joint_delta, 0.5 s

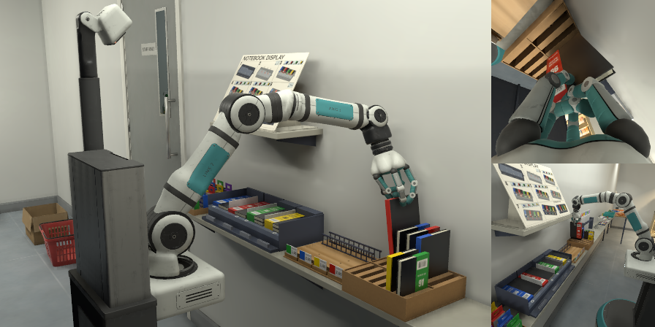R joints 11 29 71 -21 70 83, 689 -214 244, 11 -37 -92, 1 -93 38, 17, tips 0 -10 146, -15 4 116, 11 17 144, -11 16 145, 20 8 90. Torso joints 559. Base. Camera -465 -1173 637, 54 82 -19, 84 -55 -2

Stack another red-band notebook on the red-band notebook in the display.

R389389658402467250485t500517488i497502496m493488493r507488493l500499504 B500500500
